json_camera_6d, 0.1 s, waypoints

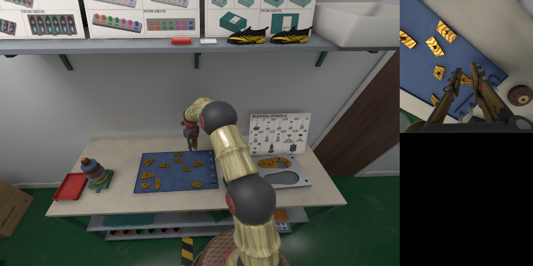R -51 97 1070, 0 70 71, 71 -50 50, 21. Base. Camera 950, 0 -70 -72
{"arm": {"position": [-0.051, 0.097, 1.070], "rotation": [-0.703, -0.506, 0.500, 0.711, -0.499, 0.495], "gripper": 0.021}, "base": [0.000, 0.000, 0.000]}

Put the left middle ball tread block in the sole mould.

{"arm": {"position": [-0.101, 0.103, 1.091], "rotation": [-0.722, -0.500, 0.479, 0.692, -0.513, 0.508], "gripper": 0.021}, "base": [0.001, 0.000, 0.000]}
